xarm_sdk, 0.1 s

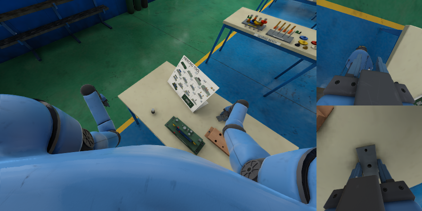R 528 -499 14, 0 0 -100, 90 43 0, 48. L 393 478 144, 0 0 -100, 85 -52 0, 44. Base. Camera 94 10 875, 46 8 -88, 16 -99 0
right.set_servo_cartesian([528.0, -499.1, 14.5, 179.9, -0.1, 115.7])
right.set_gripper_position(431)
left.set_servo_cartesian([393.3, 478.1, 144.3, 179.9, 0.0, 58.7])
left.set_gripper_position(399)
base.move(0.0, 0.0, 0.0)

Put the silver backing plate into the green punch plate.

right.set_servo_cartesian([528.4, -500.3, 35.1, 179.9, -0.1, 113.2])
right.set_gripper_position(359)
left.set_servo_cartesian([393.4, 478.2, 144.3, 180.0, 0.1, 58.6])
base.move(-0.1, -0.1, 0.0)
